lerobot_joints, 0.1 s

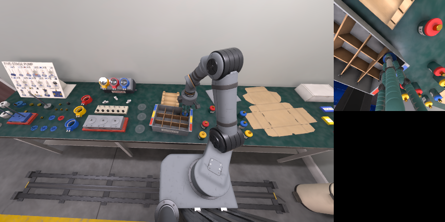R joints 30 -50 29 120 -10 37 -65, 495 28 75, -1 -1 -100, 97 -26 -1, 25. Torso joints 741. Base. Head 0 54. Camera 13 169 765, 58 0 -81, 0 -100 0
{"j1.pos": 29.9, "j2.pos": -49.7, "j3.pos": 29.2, "j4.pos": 119.7, "j5.pos": -9.8, "j6.pos": 36.8, "j7.pos": -64.5, "grip.pos": 20, "t1.pos": 741.1, "forward.pos": 0.0, "left.pos": 0.0, "turn_left.pos": 0.0, "pan.pos": 0.0, "tilt.pos": 54.4}

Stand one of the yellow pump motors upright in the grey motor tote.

{"j1.pos": 29.7, "j2.pos": -49.4, "j3.pos": 28.2, "j4.pos": 119.3, "j5.pos": -10.2, "j6.pos": 38.5, "j7.pos": -65.1, "grip.pos": 20, "t1.pos": 741.2, "forward.pos": 0.0, "left.pos": 0.0, "turn_left.pos": 0.0, "pan.pos": -0.1, "tilt.pos": 54.4}
